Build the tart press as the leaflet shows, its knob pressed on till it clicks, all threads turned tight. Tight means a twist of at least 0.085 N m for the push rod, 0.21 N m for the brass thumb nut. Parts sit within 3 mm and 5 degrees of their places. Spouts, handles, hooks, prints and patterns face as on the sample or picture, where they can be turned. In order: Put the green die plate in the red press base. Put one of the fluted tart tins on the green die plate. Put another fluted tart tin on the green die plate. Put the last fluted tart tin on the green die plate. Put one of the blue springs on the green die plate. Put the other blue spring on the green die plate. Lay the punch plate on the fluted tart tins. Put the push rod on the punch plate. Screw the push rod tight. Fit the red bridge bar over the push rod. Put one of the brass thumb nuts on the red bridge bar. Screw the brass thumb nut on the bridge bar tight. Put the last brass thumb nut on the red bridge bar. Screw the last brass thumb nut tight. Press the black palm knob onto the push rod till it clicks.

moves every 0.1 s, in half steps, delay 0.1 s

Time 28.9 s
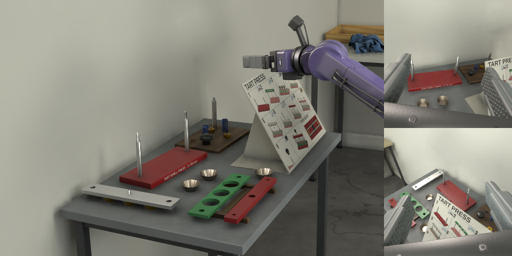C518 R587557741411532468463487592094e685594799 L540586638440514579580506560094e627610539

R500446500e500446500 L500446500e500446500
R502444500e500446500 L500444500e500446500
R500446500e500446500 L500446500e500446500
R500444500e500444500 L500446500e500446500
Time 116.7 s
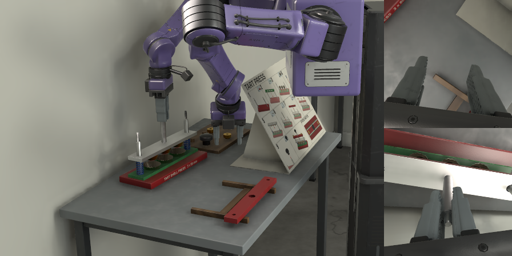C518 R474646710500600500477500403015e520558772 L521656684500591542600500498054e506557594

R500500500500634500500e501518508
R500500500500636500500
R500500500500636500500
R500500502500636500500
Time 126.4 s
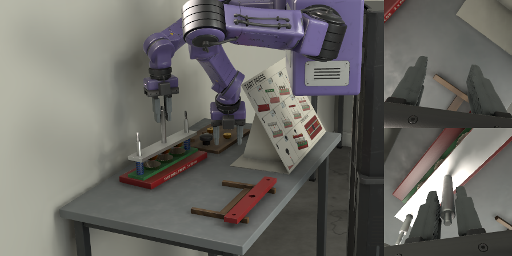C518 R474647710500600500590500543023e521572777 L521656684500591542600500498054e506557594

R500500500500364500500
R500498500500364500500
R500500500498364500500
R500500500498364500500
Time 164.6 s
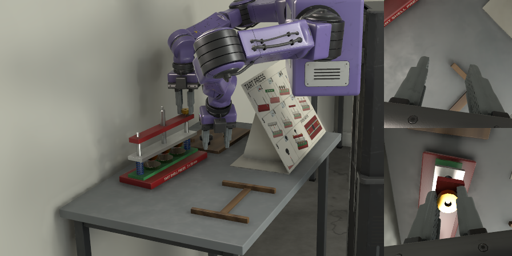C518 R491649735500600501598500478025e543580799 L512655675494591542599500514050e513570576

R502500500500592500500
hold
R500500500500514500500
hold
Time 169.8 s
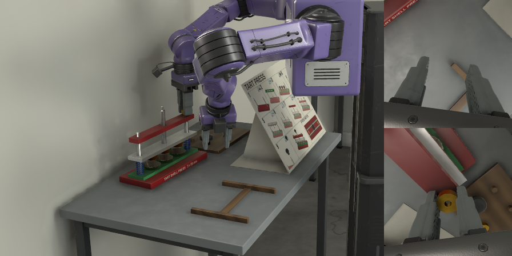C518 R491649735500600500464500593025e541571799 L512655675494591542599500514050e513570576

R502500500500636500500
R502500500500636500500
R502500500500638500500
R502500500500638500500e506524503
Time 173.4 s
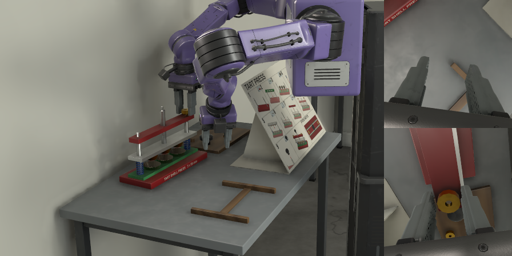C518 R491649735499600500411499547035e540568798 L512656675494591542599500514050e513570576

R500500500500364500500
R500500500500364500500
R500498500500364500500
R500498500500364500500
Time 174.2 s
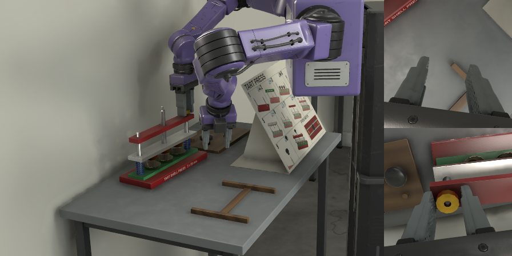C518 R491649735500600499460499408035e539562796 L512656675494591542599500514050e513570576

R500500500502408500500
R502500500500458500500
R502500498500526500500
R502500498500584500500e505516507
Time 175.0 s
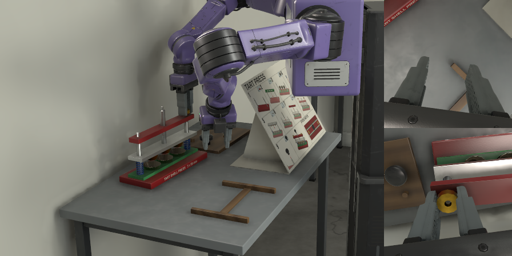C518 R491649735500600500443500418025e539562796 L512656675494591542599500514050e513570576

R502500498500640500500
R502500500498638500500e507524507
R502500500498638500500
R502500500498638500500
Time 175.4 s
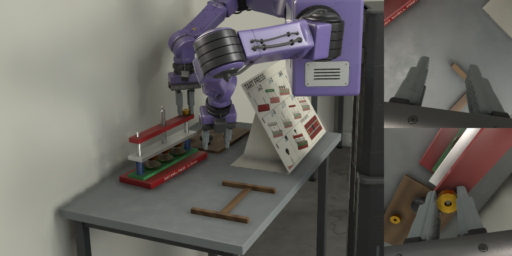C518 R491649735500600500401500486025e539564797 L512656675494591542599500514050e513570576

R500500500498638500500
R500500500500638500500
R500500500500638500500
R500500500500636500500e505522505
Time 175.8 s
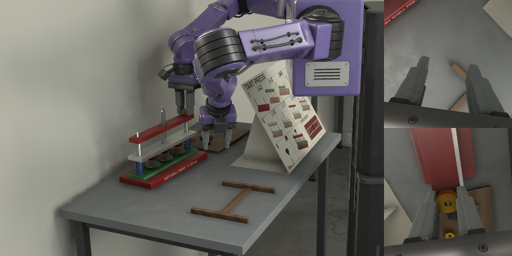C518 R491649735500600500423500563025e540568798 L512656675494591542599500514050e513570576

R500500500500636500500
R500500500500636500500
R502500500500638500500
R502500500500638500500
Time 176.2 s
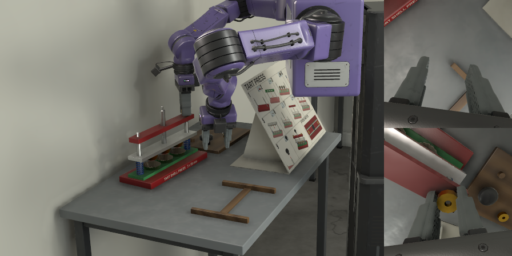C518 R491649735500600500494500600025e541571798 L512656675494591542599500514050e513570576

R502500500500636500500e506524503
R502500500500636500500
R502500500500636500500
R502500500500636500500
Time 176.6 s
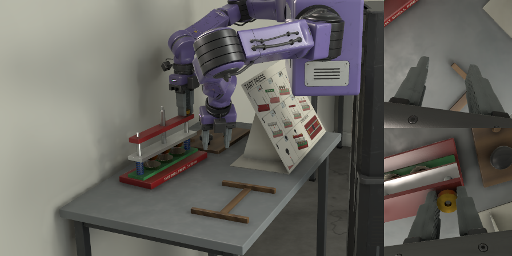C518 R491649735500600500569500572025e542575799 L512656675494591542599500514050e513570576

R502500500500636500500
R502500500500636500500
R502500500500636500500
R502500500500636500500
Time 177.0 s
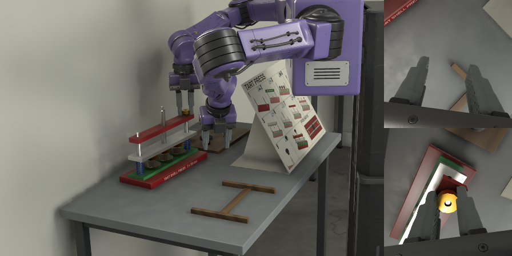C518 R491649735500600500600500499025e542578799 L512656675494591542599500514050e513570576

R502500500500636500500e506528499
R502500500500630500500
R502500500500592500500
R502500500500548500500
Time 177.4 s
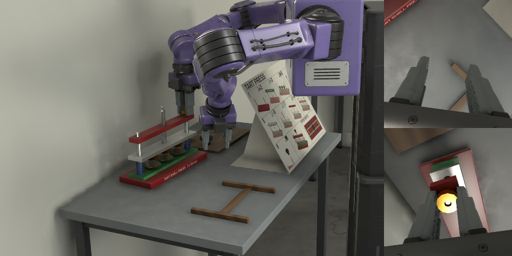C518 R491649735500600500569500428025e544582799 L512656675494591542599500514050e513570576

hold
hold
hold
R502500500500454500510
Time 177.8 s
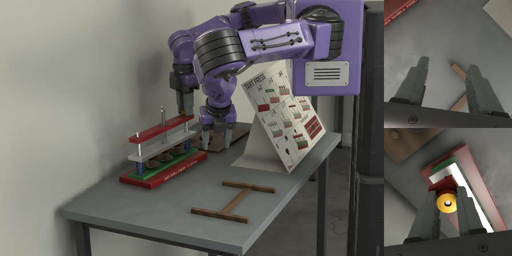C518 R491649735500600500560500420025e544583799 L512656675494591542599500514050e513570576

R502500500500408500500
R502500500500374500500
R500498500500366500500
R498498500500366500500
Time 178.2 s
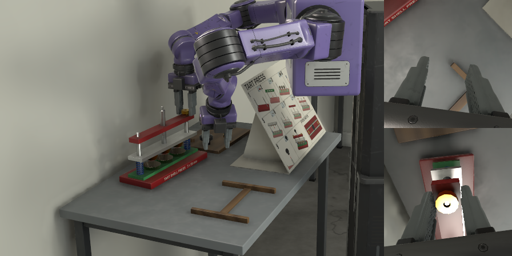C518 R491650735500600500587500451035e543581799 L512656675494591542599500514050e513570576

R498498500500364500500
R498500500500364500500
R500500500500364500500
R500500500500364500500e498486500
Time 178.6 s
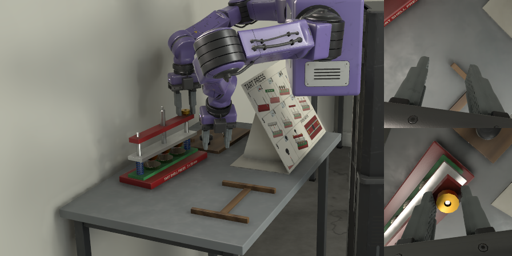C518 R491650735500600501592500540035e542577799 L512656675494591542599500514050e513570576

R500500500500364500500
R500500498500364500500
R500500498500364500500
R500498500500364500500
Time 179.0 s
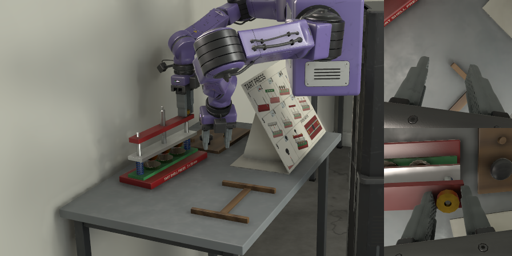C518 R491650735500600501533500594035e541574799 L512656675494591542599500514050e513570576

R500498500500364500500
R500500500500364500500
R500500500500366500500e498486498
R500500500500366500500
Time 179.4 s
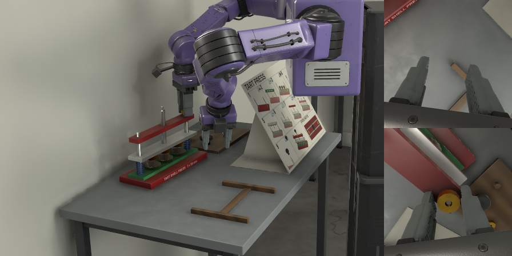C518 R491650735500600500454499589035e540570798 L512656675494591542599500514050e513570576

R500498500500364500500
R502500500500364500500
R500500500500364500500
R500500500500364500500e495486495
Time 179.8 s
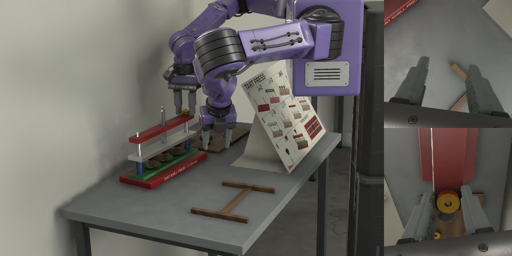C518 R491650735499600500404499527035e540567798 L512656675494591542599500514050e513570576

R500498500500364500500
R500500500500364500500
R500500500500364500500
R500500500500364500500
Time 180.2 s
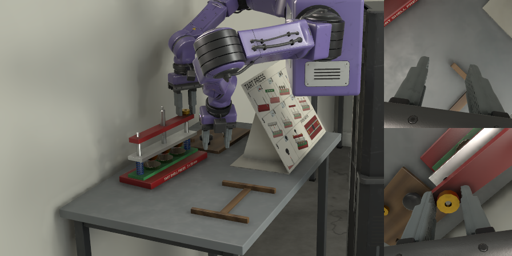C518 R491650735499600500414499448035e539564797 L512656675494591542599500514050e513570576

R500498500500364500500e497486496
R500498500500364500500
R502500500502372500465
R500500500502408500500
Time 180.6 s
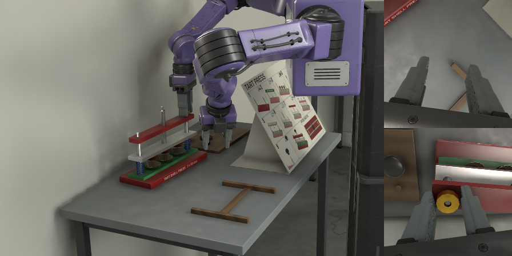C518 R491649735500600499479499402035e539561796 L512656675494591542599500514050e513570576

R500500500500458500500
R502500498500528498500
R502500498500584500500
R502500498500620500500
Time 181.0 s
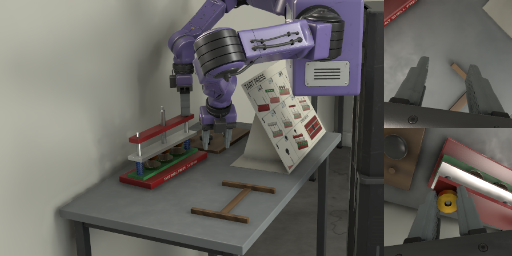C518 R491649735500600500497500400025e538560795 L512656675494591542599500514050e513570576

R502500498500634500500e505520507
R500500500500638500500
R500500500500638500500
R500500500500638500500
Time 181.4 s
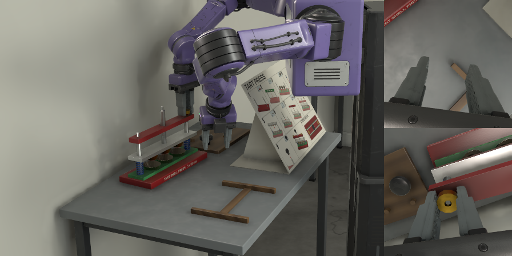C518 R491649735500600500427500432025e539562796 L512656675494591542599500514050e513570576

R500500500500636500500
R500500500500638500500e505524505
R500500500500638500500
R500500500500638500500
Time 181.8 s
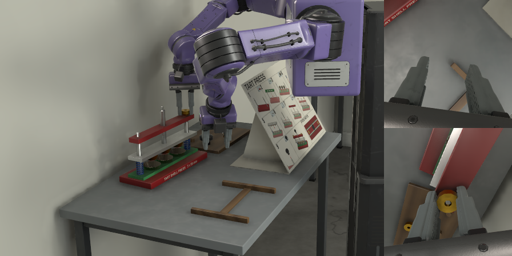C518 R491649735500600500400500508025e539565797 L512656675494591542599500514050e513570576

R500500500500636500500
R502500500500636500500
R502500500500636500500
R502500500500636500500
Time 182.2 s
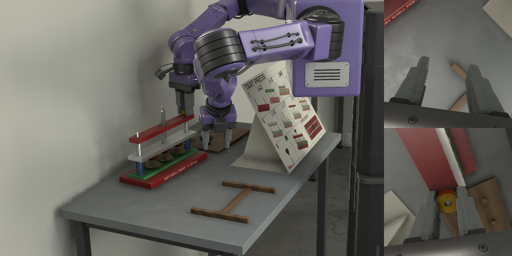C518 R491649735500600500430500572025e540569798 L512656675494591542599500514050e513570576

R502500500500636500500e507524505 Le498500500
R502500500500636500500
R502500500500638500500
R502500500500638500500
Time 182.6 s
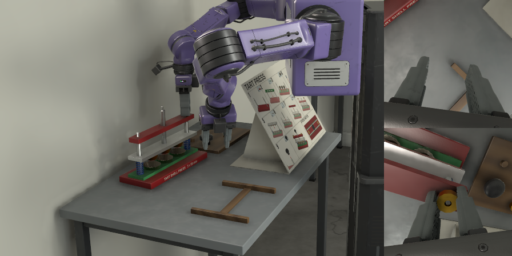C518 R491650735500600500515500599025e541572799 L512656675494591542599500514050e513570576

R502500500500638500500
R502500500500636500500
R502500500500636500500
R502500500500636500500e504524499
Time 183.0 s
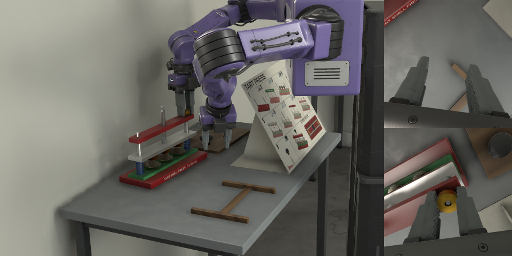C518 R491650735500600500583500556025e542575799 L512656675494591542599500514050e513570576

R502500500500638500500
R502500500500638500500
R502500500500634500500
R502500500500596500500
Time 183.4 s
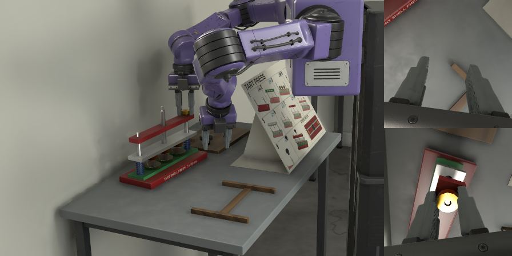C518 R491650735500600500599500490027e543579799 L512656675494591542599500514050e513570576

hold
R502500500500518498500
hold
hold
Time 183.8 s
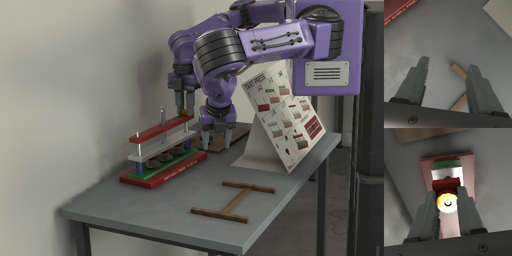C518 R491650735500600500586500449026e543580799 L512656675494591542599500514050e513570576

R502500500500542500500
R502500500500578500500
R502500500500574500500
hold
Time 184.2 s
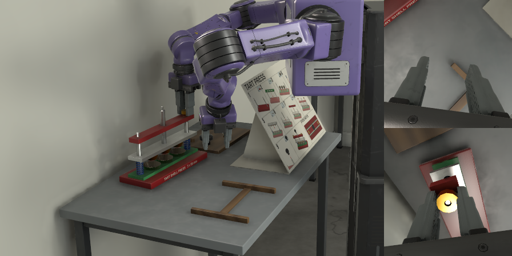C518 R491650735500600500570500429026e543581799 L512656675494591542599500514050e513570576

R502500500500518500500
hold
hold
R500500500500504500514
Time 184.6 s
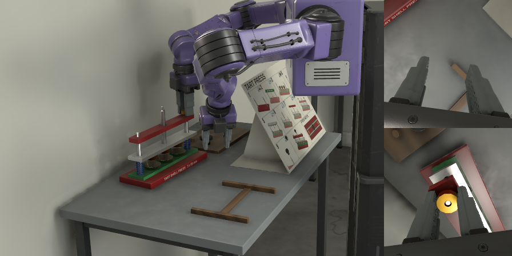C518 R491650735500600500562500421026e544582799 L512656675494591542599500514050e513570576

hold
R500500500
hold
R500498500
R500484500500498500500
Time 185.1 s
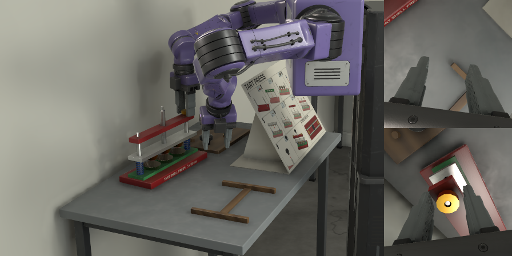C518 R491650735500600500560500420040e544582799 L512656675494591542599500514050e513570576

R502468502500496500500
R507462507500484500500
R517466518500472500500
R531482532500456498500
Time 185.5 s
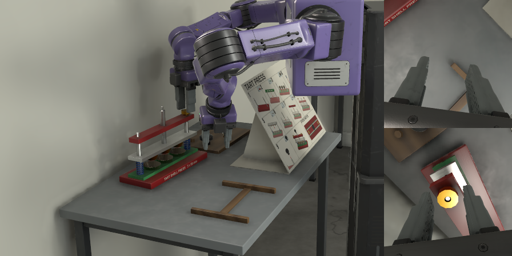C518 R491646736500600500563500422040e544580800 L512656675494591542599500514050e513570576

R545498546500444500500
R554516559500434500500
R559526565500426500505
R561534566500424500500
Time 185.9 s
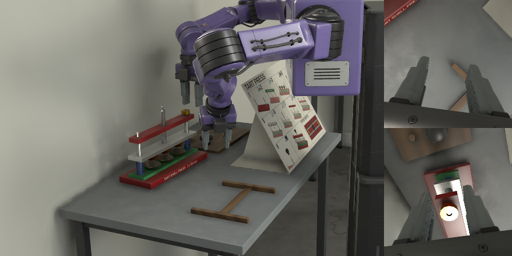C518 R498644743500600500584500445040e553577805 L512656675494591542599500514050e513570576

R561538564500422500500
R559542565500422500500
R559544563502422500500
R557548563502422500500
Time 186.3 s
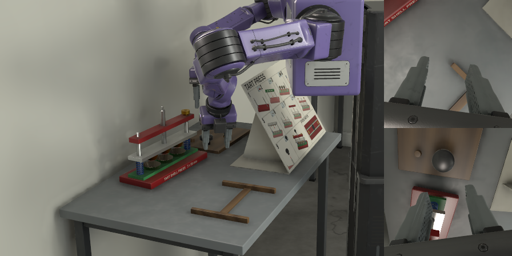C518 R508651754500600500599500489045e568575810 L512656675494591542599500514050e513570576

R557550561502422498500
R554556559500422498500
R552560554500422500500
R544562544500428500500
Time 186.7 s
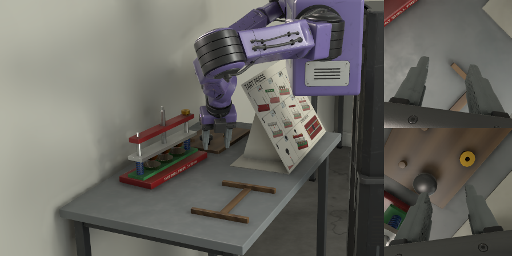C518 R518659765500600500594500535045e580574812 L512656675494591542599500514050e513570576

R533560536502436500500
R521550523502450500500
R512538513500464500500
R505522505500478500500
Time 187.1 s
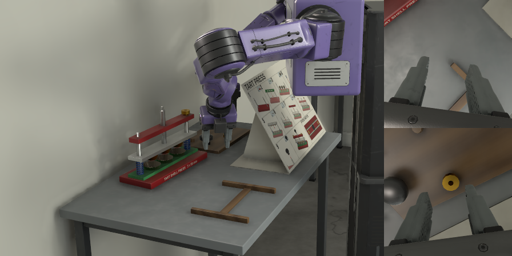C518 R525670772500600501573499569045e585574812 L512656675494591542599500514050e513570576

R500512502
R500504500
hold
hold
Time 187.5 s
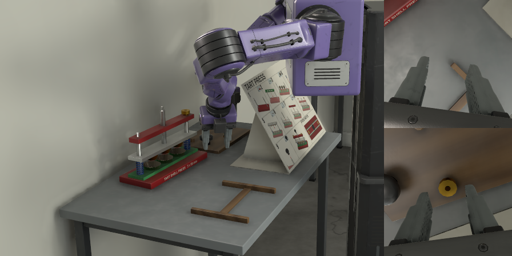C518 R525673772500600501565499576045e585575812 L512656675494591542599500514050e513570576

R500512500
R500526500
R500540500
R500542500
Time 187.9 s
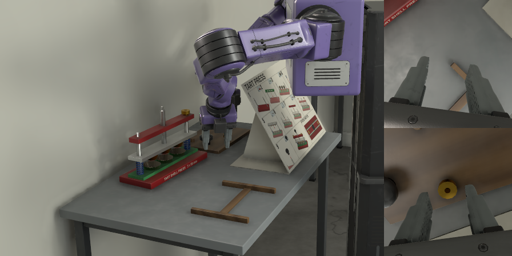C518 R525676772500600501566499575045e584575812 L512656675494591542599500514050e513570576

R500538500
R500530500
R500518500
R500508500
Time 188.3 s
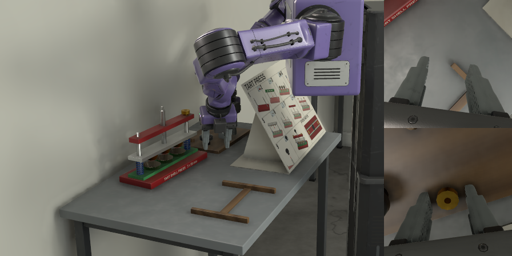C518 R525682773500600501566499575045e580577812 L512656675494591542599500514050e513570576

hold
R500500500500500500460
R500500500500500500460
R500500500500500500472
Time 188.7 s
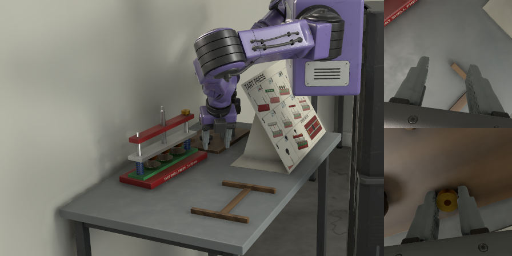C518 R525683773500600501566499575028e579577812 L512656675494591542599500514050e513570576

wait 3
R500484498500498500500
R499468492500496500500
R496452470500488500500
R493446445500480500500
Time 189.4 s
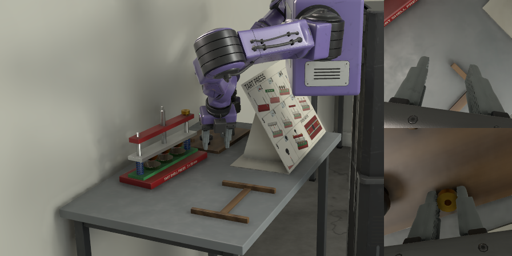C518 R525681772500600501565500576025e580577812 L512656675494591542599500514050e513570576

R488444409500468500500e467512494
R482446381500462500500e436524490
R479450362500456498500e405530483
R473450356500456500500
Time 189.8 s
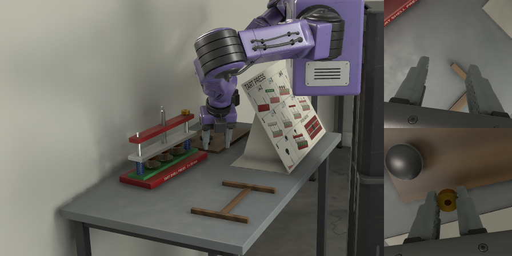C518 R523671759500600501552499586025e576578811 L512656675494591542599500514050e513570576

R465450359500454500500
R457450360498456500500
R444448366498454500500
R434448370498456500500
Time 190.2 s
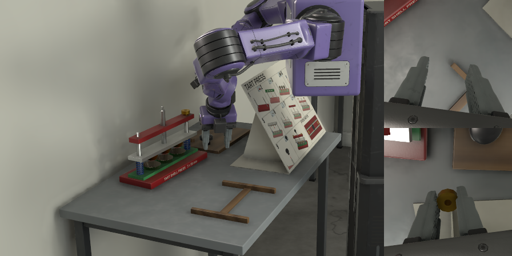C518 R517663734500600501527499596025e554582805 L512656675494591542599500514050e513570576

R421446377500454500500
R412446385500456500500e392488404
R401446394498454500500
R394446403498456500500
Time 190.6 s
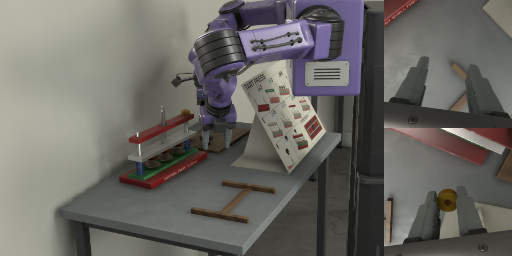C518 R504653713500600501500499600025e532581789 L512656675494591542599500514050e513570576

R384448415498454500500
R377448424498456502500
R370452433498456502500
R369456439498456502500
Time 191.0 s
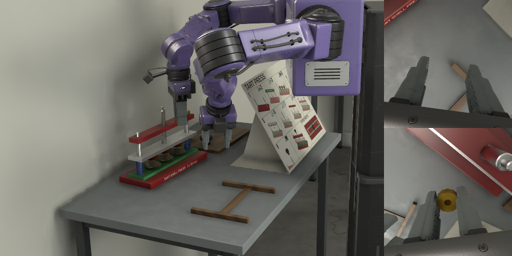C518 R488646699501600501476499597025e519576772 L512656675494591542599500514050e513570576

R378466448498460502500
R393478458498464502500
R422496472500474502500
R449510485500482502500
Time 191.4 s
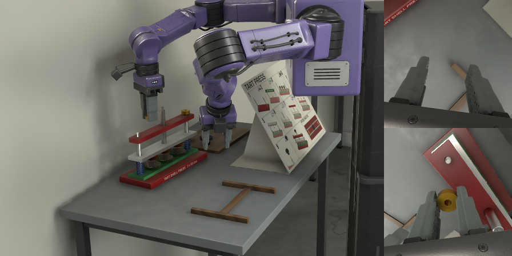C518 R466638688501600500452500588025e512571754 L512656675494591542599500514050e513570576

R473514496
R488510502
R494504503
hold
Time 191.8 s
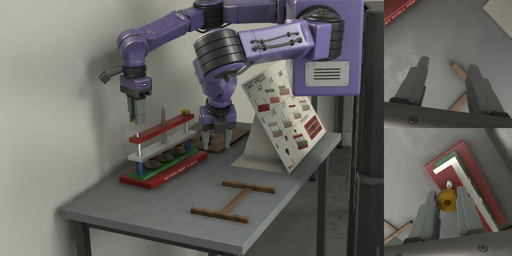C518 R457639684500600500443500582025e511572747 L512656675494591542599500514050e513570576

hold
hold
R500512502498498500500
R498524502
R498532502
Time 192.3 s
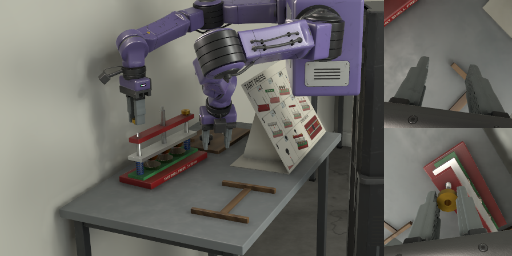C518 R457640684500600500443499582025e511573747 L512656675494591542599500514050e513570576

R498530502
R500524500502500502500
R500520500
R502518500
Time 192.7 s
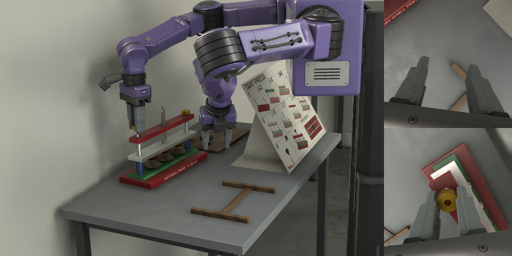C518 R456645685500600500442500582025e511575747 L512656675494591542599500514050e513570576

R500516502
R500512502
hold
hold
